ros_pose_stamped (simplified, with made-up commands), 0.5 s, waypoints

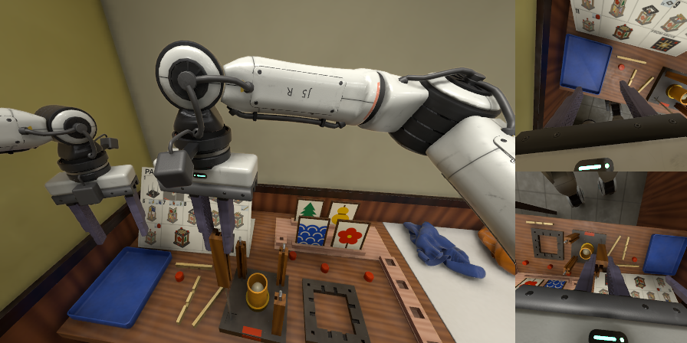R 387 -19 1103, 0 0 -100, 44 90 0, 22. L 540 200 1027, 0 0 -100, 0 -100 0, 80. Base. Camera 157 -24 1374, 83 -23 -50, -27 -96 0
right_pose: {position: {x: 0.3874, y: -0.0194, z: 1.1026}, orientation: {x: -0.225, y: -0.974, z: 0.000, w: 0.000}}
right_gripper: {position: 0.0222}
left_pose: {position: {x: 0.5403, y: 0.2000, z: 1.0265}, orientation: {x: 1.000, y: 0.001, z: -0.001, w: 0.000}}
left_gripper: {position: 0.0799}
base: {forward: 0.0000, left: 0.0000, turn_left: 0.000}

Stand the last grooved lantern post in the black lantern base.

right_pose: {position: {x: 0.3873, y: -0.0195, z: 0.9934}, orientation: {x: -0.225, y: -0.974, z: 0.000, w: 0.000}}
right_gripper: {position: 0.0153}
